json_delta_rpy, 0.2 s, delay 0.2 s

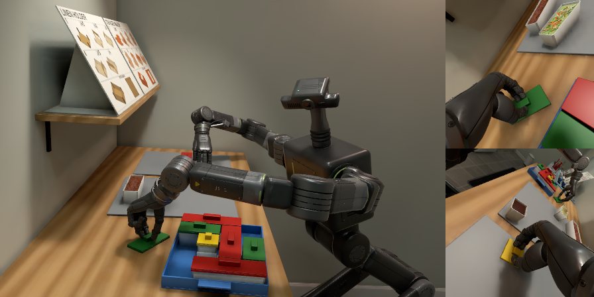R 368 -366 882, 0 0 -100, 20 98 0, 17, tips 15 29 125, 24 61 126, 6 62 125, -10 40 66, -22 39 60. L 680 129 875, 0 0 -100, -63 78 0, 14, tips 15 -30 125, 24 -59 125, 6 -59 126, -10 -40 66, -21 -39 59. Base. Camera 843 1067 1365, -34 -90 -25, -94 34 7

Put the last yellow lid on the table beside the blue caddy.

{"right": {"grip": 0.00, "thumb": {"thumb_x": 0.0, "thumb_y": -1.0, "thumb_z": 0.1}, "index": {"index_x": 0.0, "index_y": 1.1, "index_z": 0.2}, "middle": {"middle_x": 0.0, "middle_y": -1.4, "middle_z": 0.1}}, "left": {"position": {"x": -1.3, "y": -5.1, "z": 4.1}, "rotation": {"roll": 0.0, "pitch": 0.0, "yaw": 0.1}, "grip": 0.00, "ring": {"ring_x": 0.0, "ring_y": 0.0, "ring_z": -1.3}, "little": {"little_x": -0.1, "little_y": 0.0, "little_z": -1.4}}}
